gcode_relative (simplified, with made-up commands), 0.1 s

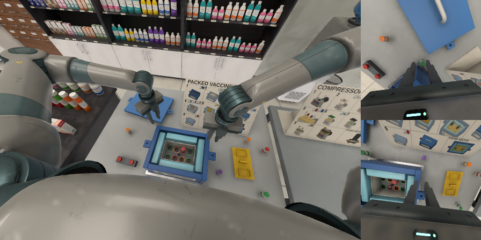R 371 -95 178, 1 0 -100, -1 -100 -1, 23. L 458 219 121, 0 1 -100, 84 -55 -1, 36. Base. Camera 124 13 694, 52 9 -85, 18 -98 0

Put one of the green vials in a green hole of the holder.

T1 G91 G1 X7.6 Y-25.5 Z2.7
T2 G91 G1 X-0.7 Y-3.0 Z-7.3
